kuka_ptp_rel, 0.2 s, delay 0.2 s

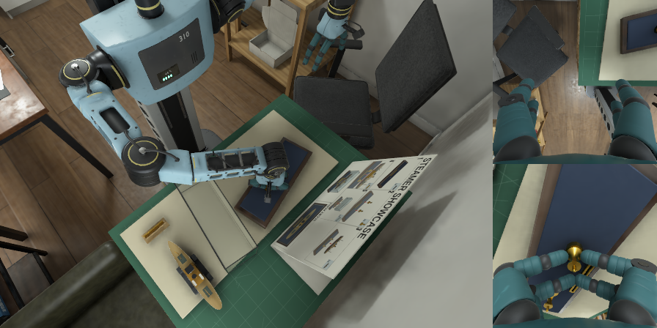R joints 85 10 -99 69 95 -77 -161, 509 6 860, -6 8 -99, -78 -63 0, 13, tips 19 -15 108, 19 14 108, -19 6 108, -19 -6 108. L joints 148 81 -126 115 107 -106 124, 378 366 1084, 0 0 -100, 0 -100 0, 112, tips 19 66 131, 19 -66 131, -19 -66 131, -19 66 131. Torso joints 676. Base. Camera 702 -278 1687, -32 30 -90, 69 72 0

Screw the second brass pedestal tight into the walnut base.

R: PTP_REL {A1 1.07, A2 0.04, A3 -1.46, A4 0.59, A5 -0.97, A6 2.24, A7 25.11}
R: GRIP(0.0)
R: SET_thumb({thumb_x 0.0, thumb_y 1.8, thumb_z -1.0})
R: SET_index({index_x 0.0, index_y -1.1, index_z -0.9})
R: SET_middle({middle_x 0.0, middle_y -1.1, middle_z 0.0})
L: PTP_REL {A1 0.05, A2 -0.08, A3 0.05, A4 -0.07, A5 0.09, A6 -0.06, A7 0.01}
